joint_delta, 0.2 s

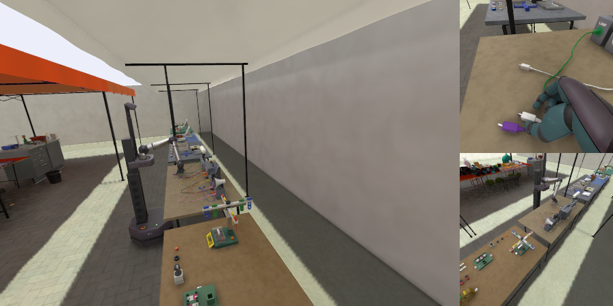R joints -8 79 -44 95 87 92 -125, 410 -22 15, -46 32 -83, 57 82 0, 13, tips 16 27 125, 15 66 126, 6 43 74, -10 40 66, -22 39 60. Torso joints 752. Base. Camera 387 -2406 882, 28 92 -27, 95 -31 -5

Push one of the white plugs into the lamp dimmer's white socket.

R501502502500501500498492t499505500i500496500m500500500r500500500l500500500 B500500500
